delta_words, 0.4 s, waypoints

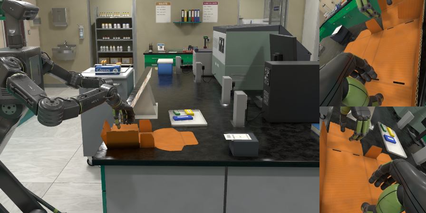R -187 486 1567, 4 99 10, 45 -11 88, 41, tips 15 19 124, 21 75 125, 4 75 125, -12 76 122, -27 78 109. L -224 527 1786, 11 99 -6, -68 12 72, 32, tips 15 -24 124, 21 -71 125, 4 -72 125, -12 -73 122, -27 -75 109. Base. Camera 600, 0 25 97, 100 1 0

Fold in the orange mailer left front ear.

R right 3 down 60 away 71 tipnear 5 cw 1 tipleft 2 close 1t500500500i500500500m500500500r500500500l500500500 L left 75 up 7 away 50 tipnear 4 ccw 14 tipright 5 open 3t500502500i500499500m500500500r500500500l500500500 B500500500
